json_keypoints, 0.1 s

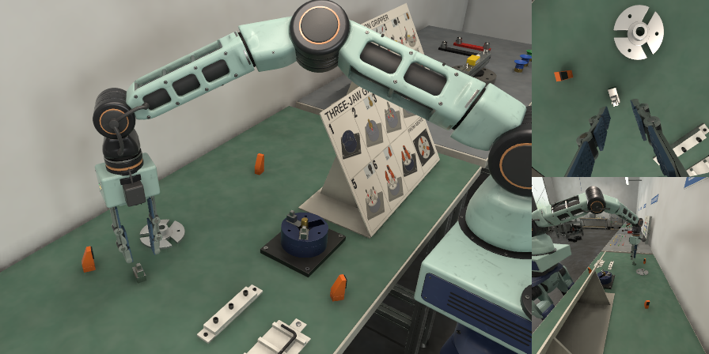R 576 332 935, -2 0 -100, -38 -92 1, 40. Base. Camera -88 747 1573, 54 -64 -54, -76 -65 0
{"arm": {"points": [579.1, 332.1, 1055.4, 587.9, 359.5, 935.1, 564.8, 303.8, 935.8]}, "base": [0.0, 0.0, 0.000]}

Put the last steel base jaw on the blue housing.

{"arm": {"points": [583.5, 340.0, 1049.4, 594.4, 368.2, 929.4, 571.2, 312.5, 929.5]}}
